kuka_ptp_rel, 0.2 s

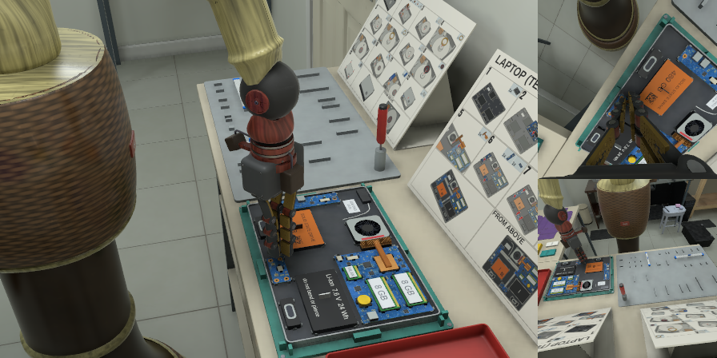R joints 32 23 55 84 0 18 16, 446 -258 899, 0 0 -100, 73 68 0, 5. Torso joints 410. Camera 384 -1005 1539, 6 82 -56, 99 -10 -5

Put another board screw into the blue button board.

PTP_REL {A1 -0.02, A2 0.51, A3 0.05, A4 -0.32, A5 0.02, A6 -0.15, A7 -0.50}
GRIP(0.0)
